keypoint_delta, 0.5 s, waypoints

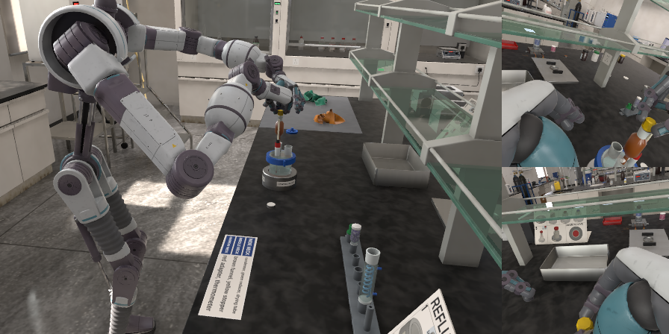R 127 408 1549, 12 77 63, 98 -1 -18, 6, tips 22 40 154, 24 75 154, 9 56 78. L 144 427 1710, -32 65 -69, -90 1 43, 119, tips 21 14 152, 30 -130 154, 6 -130 154. Base. Camera 1512, 1 39 92, 100 -3 0

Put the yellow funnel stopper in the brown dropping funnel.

R500503500506501498494501500t500510497i501491497m500500500 Lt500500500i500500500m500500500 B500500500
